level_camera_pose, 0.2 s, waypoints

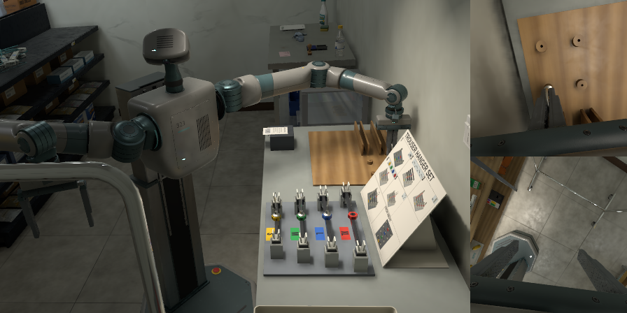R -508 690 979, 0 100 0, -97 0 -26, 128. L 576 920 1680, 0 100 0, -99 0 10, 3. Base. Camera 974, -4 47 88, 100 8 0
R373673495500600500403500474128 L644730670500600500401500510003 B500500500

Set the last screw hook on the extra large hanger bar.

L644725670500600500401500510000
